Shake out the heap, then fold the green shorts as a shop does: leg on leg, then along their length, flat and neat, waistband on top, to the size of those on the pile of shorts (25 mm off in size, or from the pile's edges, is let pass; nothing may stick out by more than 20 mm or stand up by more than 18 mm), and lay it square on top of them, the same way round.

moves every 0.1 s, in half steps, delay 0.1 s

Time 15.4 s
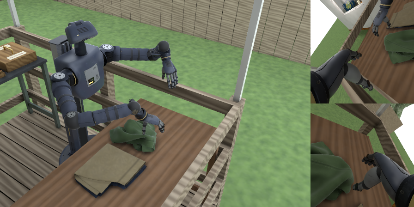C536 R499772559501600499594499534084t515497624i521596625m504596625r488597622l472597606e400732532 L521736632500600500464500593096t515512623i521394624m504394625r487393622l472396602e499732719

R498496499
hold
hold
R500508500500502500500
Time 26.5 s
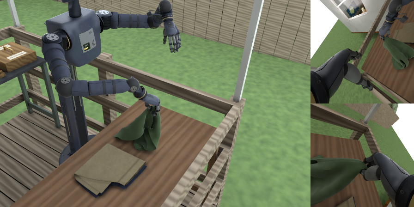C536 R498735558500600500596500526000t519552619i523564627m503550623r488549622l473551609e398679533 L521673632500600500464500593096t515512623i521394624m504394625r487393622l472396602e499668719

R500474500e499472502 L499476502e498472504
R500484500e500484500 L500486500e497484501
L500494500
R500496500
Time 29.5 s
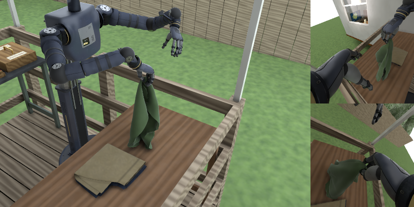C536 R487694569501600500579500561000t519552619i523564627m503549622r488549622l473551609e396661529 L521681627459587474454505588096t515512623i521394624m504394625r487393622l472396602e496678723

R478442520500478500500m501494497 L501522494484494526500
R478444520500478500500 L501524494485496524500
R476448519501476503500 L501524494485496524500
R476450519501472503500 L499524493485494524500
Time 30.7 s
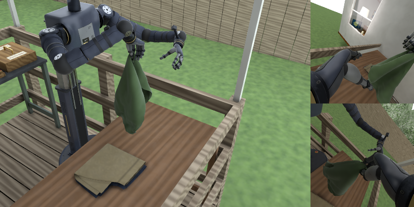C536 R473666581500600500533500595000t519552619i522564627m504547622r488549622l473551609e402651532 L520696621427542446441503581096t515512623i521394624m504394625r487393622l472396602e487698722

R482472513500478500500 L500518496491496518500
R483476511500480500500 L498516495489496517500
R483478511500482500500 L498516495490496515500
R484482510499484502500 L497514496493496514500
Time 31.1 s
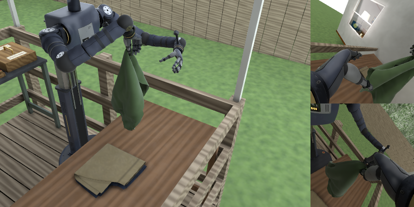C536 R469661583501600500517500598000t520553619i522564627m504547622r488549622l473551609e404649533 L520699620424528441439501579096t515512623i521394624m504394625r487393622l472396602e484703720

R487484507499486502500 L499512497494498512500e491512500
R490486506502488501500 L499510497494498511500
R492486507502488501500 L499506497495498509500
L497502496497498505500
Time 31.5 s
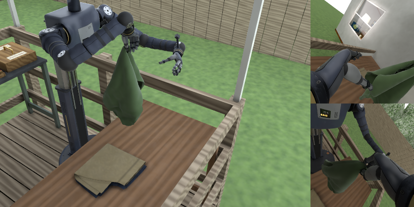C536 R467659585500600500508499600000t520553619i522564627m504547622r488549622l473551609e405649534 L520702619424519438437500578096t515512623i521394624m504394625r487393622l472396602e482706720

R496496503 L498500499
hold
hold
R500496500
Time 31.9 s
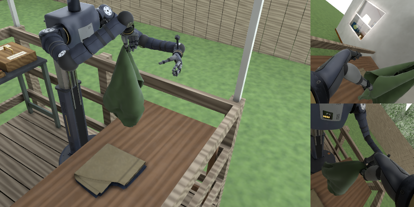C536 R467659585500600500507500600000t520553619i522564627m504547622r488549622l473551609e406649534 L520702619424518438437499577096t515512623i521394624m504394625r487393622l472396602e482706719

hold
hold
hold
hold
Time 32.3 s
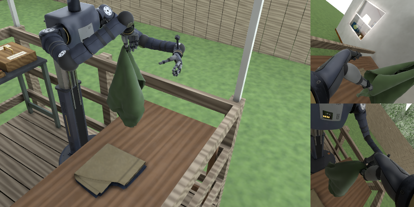C536 R467659585500600500507500600000t520553619i522564627m504547622r488549622l473551609e406649534 L520702619424518438437499577096t515512623i521394624m504394625r487393622l472396602e482706719

hold
hold
hold
hold
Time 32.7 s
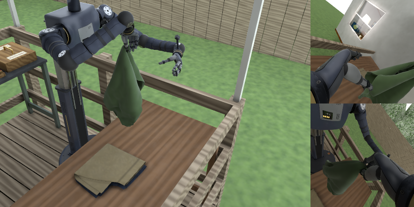C536 R467659585500600500507500600000t520553619i522564627m504547622r488549622l473551609e406649534 L520702619424518438437499577096t515512623i521394624m504394625r487393622l472396602e482706719

hold
hold
hold
hold
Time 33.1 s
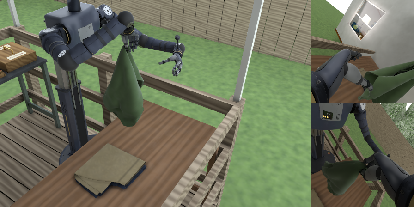C536 R467659585500600500507500600000t520553619i522564627m504547622r488549622l473551609e406649535 L520702619424518438437499577096t515512623i521394624m504394625r487393622l472396602e482706719

hold
hold
hold
hold
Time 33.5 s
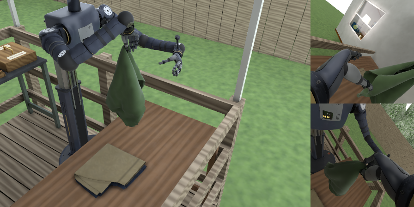C536 R467659585500600500507500600000t520553619i522564627m504547622r488549622l473551609e406649534 L520702619424518438437499577096t515512623i521394624m504394625r487393622l472396602e482706719

hold
hold
hold
hold
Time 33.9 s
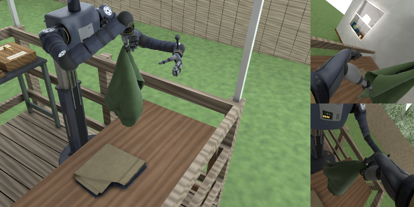C536 R467659585500600500507500600000t520553619i522564627m504547622r488549622l473551609e406649534 L520702619424518438437499577096t515512623i521394624m504394625r487393622l472396602e482706719

hold
hold
hold
hold
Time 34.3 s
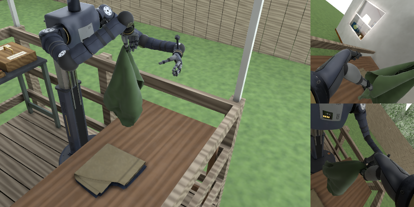C536 R467659585500600500507500600000t520553619i522564627m504547622r488549622l473551609e406649534 L520702619424518438437499577096t515512623i521394624m504394625r487393622l472396602e482706719

hold
hold
hold
hold
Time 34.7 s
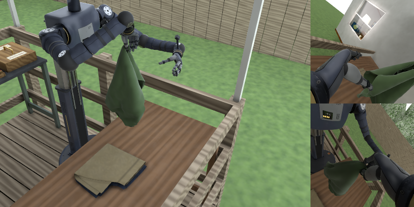C536 R467659585500600500507500600000t520553619i522564627m504547622r488549622l473551609e406649534 L520702619424518438437499577096t515512623i521394624m504394625r487393622l472396602e482706719

hold
R499438502e506462510
R499378502e523426525
R499344502e529410540
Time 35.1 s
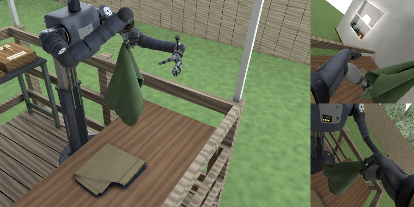C536 R467646584500600501507499600000t520553619i522564627m504547622r488549622l473551609e408641537 L520702619424518438437499577096t515512623i521394624m504394625r487393622l472396602e482706720

R498370495e521424538
R495520445e480518483
R493650413e447598441
R501548507e497532489 L500498491500500500500
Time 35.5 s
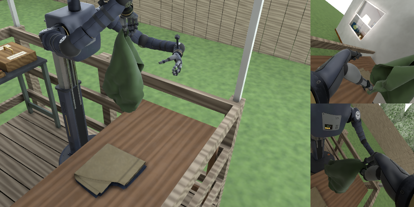C536 R466647576500600500507500600000t520553619i522564627m504547622r488549622l473551609e405642535 L520702621424518438437500577096t515512623i521394624m504394625r487393622l472396602e482706720

R507392612e555426555
R501464541e510478512
R493606427 L501496523
R496526478
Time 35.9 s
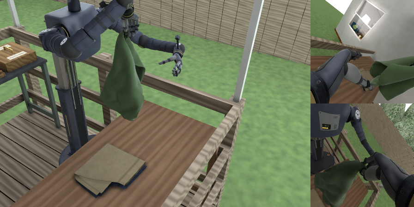C536 R467648580500600499507501600000t520553619i522564627m504547622r488549622l473551609e405642535 L521702622424517438437500577096t515512623i521394624m504394625r487393622l472396602e482706719

R501386580
R499468524e511476513
R494622425e445578446
R494604452e459570458
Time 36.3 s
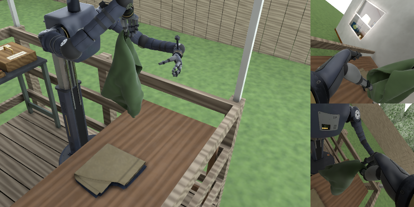C536 R467649580500600500507500600000t520553619i522564627m504547622r488549622l473551609e406643535 L520702620424517438437500578096t515512623i521394624m504394625r487393622l472396602e482706719

R498504530e509502505
R502484548
R502516530
R502520514
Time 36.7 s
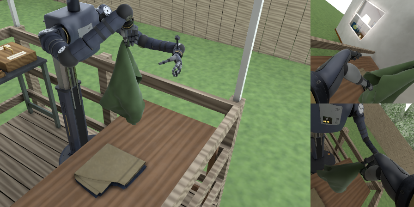C536 R467653585500600500507500600000t520553619i522564627m504547622r488549622l473551609e407645536 L520702619424518438437500578096t515512623i521394624m504394625r487393622l472396602e482706719

hold
hold
hold
hold
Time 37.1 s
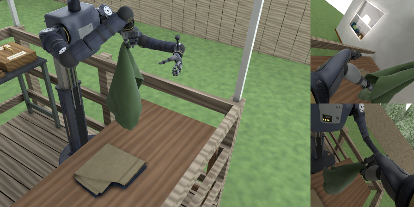C536 R467654585500600500507499600000t520553619i522564627m504547622r488549622l473551609e406645535 L520702619424518438437500577096t515512623i521394624m504394625r487393622l472396602e482706719

hold
hold
hold
hold
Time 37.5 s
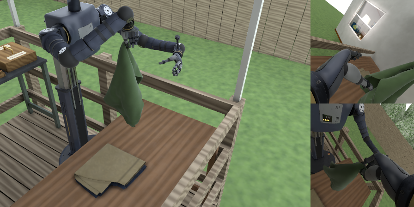C536 R467654585500600500507500600000t520553619i522564627m504547622r488549622l473551609e406645535 L520702619424518438437500577096t515512623i521394624m504394625r487393622l472396602e482706719

hold
hold
L499498502
hold
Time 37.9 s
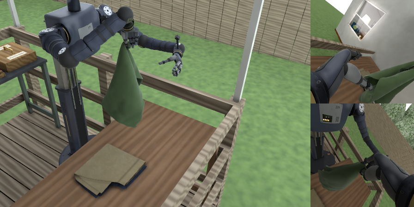C536 R467654585500600500507500600000t520553619i522564627m504547622r488549622l473551609e406645535 L520702619424518438437500577096t515512623i521394624m504394625r487393622l472396602e482706719

hold
hold
R498496499
hold
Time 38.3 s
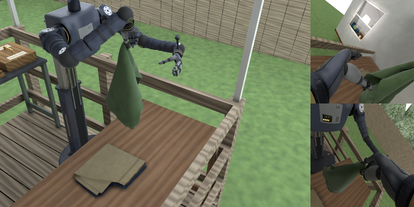C536 R467654585500600500507500600000t520553619i522564627m504547622r488549622l473551609e406645535 L520702619424518438437500577096t515512623i521394624m504394625r487393622l472396602e482706719

hold
hold
hold
hold
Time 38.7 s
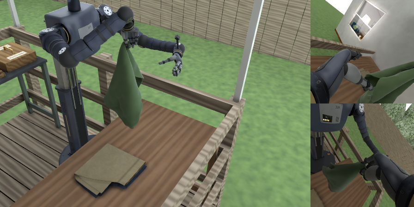C536 R467654585500600500507500600000t520553619i522564627m504547622r488549622l473551609e406645535 L520702619424518438437500577096t515512623i521394624m504394625r487393622l472396602e482706719

hold
hold
hold
hold
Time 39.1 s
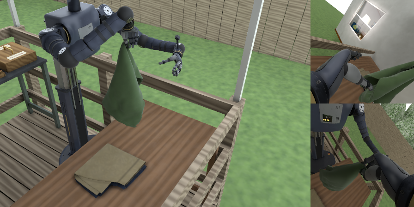C536 R467654585500600500507500600000t520553619i522564627m504547622r488549622l473551609e406645535 L520702619424518438437500577096t515512623i521394624m504394625r487393622l472396602e482706719

hold
hold
hold
hold
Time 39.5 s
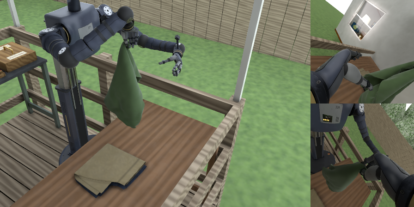C536 R467654585500600500507500600000t520553619i522564627m504547622r488549622l473551609e406645535 L520702619424518438437500577096t515512623i521394624m504394625r487393622l472396602e482706719

hold
hold
hold
hold
